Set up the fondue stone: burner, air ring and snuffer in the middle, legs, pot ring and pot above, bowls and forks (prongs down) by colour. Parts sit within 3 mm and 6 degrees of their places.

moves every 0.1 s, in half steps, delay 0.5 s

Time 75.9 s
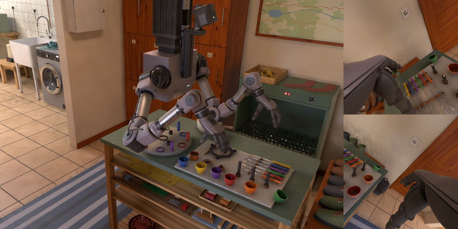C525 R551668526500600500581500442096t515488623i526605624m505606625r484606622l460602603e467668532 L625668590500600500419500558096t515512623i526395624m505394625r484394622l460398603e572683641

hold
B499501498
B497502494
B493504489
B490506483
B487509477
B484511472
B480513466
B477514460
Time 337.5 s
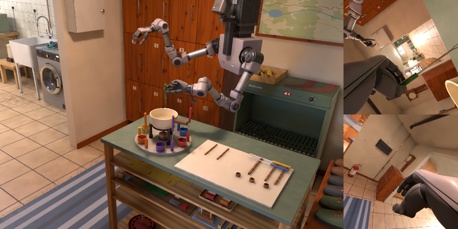C525 R441616823458589483423454455030t515525625i522569625m505570625r489540566l473538559e517655849 L491668695406505465535505406007t515465624i521443625m505443625r488457555l472460551e605698726

L501504497
hold
hold
hold
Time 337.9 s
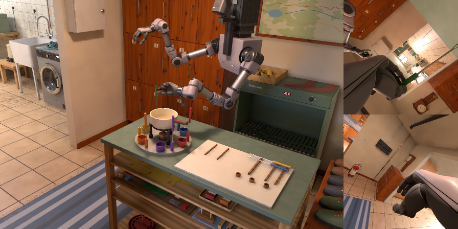C525 R441616823458589483423455454030t515525625i522569625m505570625r489540566l473538559e517655850 L482673699404499472528496404007t515465624i521443625m505443625r488457555l472460551e601696727

hold
L502500499
hold
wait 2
L498502501
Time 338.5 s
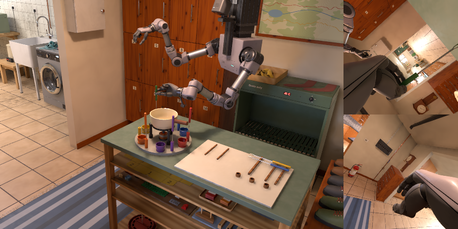C525 R441616823458589482423455455030t515525625i522569625m505570625r489540566l473538559e517655850 L482673699404500472528496404007t515465624i521443625m505443625r488457555l472460551e601696726

L498506504
L497508507
L498508504
L500508500
L500510500
L500510500
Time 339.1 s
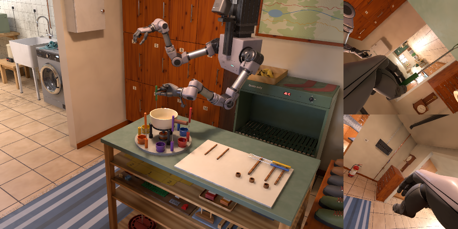C525 R441616823458589482423455455030t515525625i522569625m505570625r489540566l473538559e517655850 L482674699404500472528496404007t515465624i521443625m505443625r488457555l472460551e601696727

L500510500
L500510500
hold
hold
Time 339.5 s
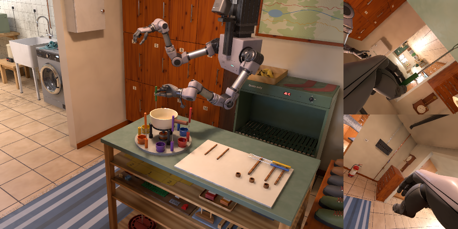C525 R441616823458589482423455455030t515525625i522569625m505570625r489540566l473538559e517655850 L482675699404500472528496404007t515465624i521443625m505443625r488457555l472460551e602696727

hold
hold
hold
hold
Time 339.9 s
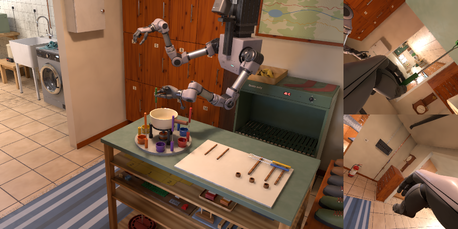C525 R441616823458589483423455454030t515525625i522569625m505570625r489540566l473538559e517655850 L482678699404500472528496404007t515465624i521443625m505443625r488457555l472460551e602697727

hold
L502516499503500501500
L502534496
L503540493503500501500
L503534491504500502500
L503528491
L505526490503500501500
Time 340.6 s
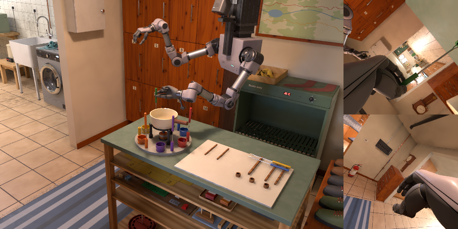C525 R441616823458589482423455455030t515525625i522569625m505570625r489540566l473538559e517655850 L482679699404500472528497404007t515465624i521443625m505443625r488457555l472460551e603697727

L505522492
L505522492503500501500
L501514494
L501506497
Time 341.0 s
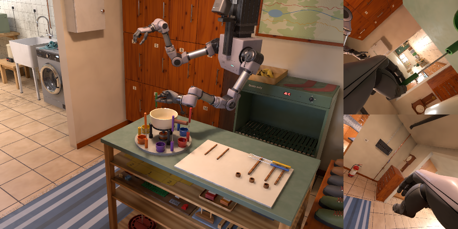C525 R441616823458589482423455454030t515525625i522569625m505570625r489540566l473538559e517655850 L483686698404499472528500404007t515465624i521443625m505443625r488457555l472460551e606698725

hold
hold
L500500500500500500500
hold
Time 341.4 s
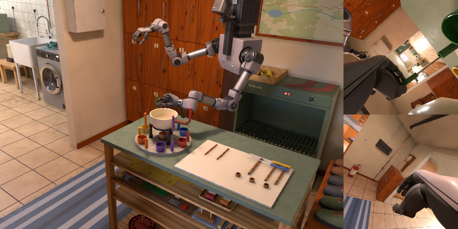C525 R441616823458589482423455455030t515525625i522569625m505570625r489540566l473538559e517655850 L484690696404499472528501404007t515465624i521443625m505443625r488457555l472460551e607698723

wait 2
L501504502t501491497i500506498m500504498
L501506502499498498500t500498500i500501500m500501500
Lt500501500i500499500m500499500
hold
Lt501500500i500499500m500499500
Lt501500500i500499500m500499500
Lt500504500i500496500m500496500
